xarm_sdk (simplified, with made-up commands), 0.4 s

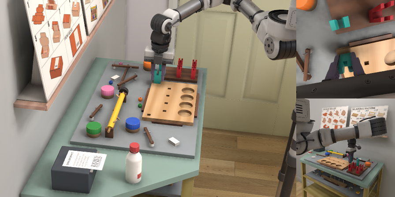R 680 42 54, 1 0 -100, -99 -17 -1, 26. Base. Camera 226 1707 953, 24 -83 -50, -95 -31 4
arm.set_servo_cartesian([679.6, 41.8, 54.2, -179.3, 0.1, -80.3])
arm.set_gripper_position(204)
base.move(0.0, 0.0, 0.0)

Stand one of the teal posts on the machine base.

arm.set_servo_cartesian([679.6, 41.8, 54.2, -179.8, 0.0, -80.3])
arm.set_gripper_position(320)
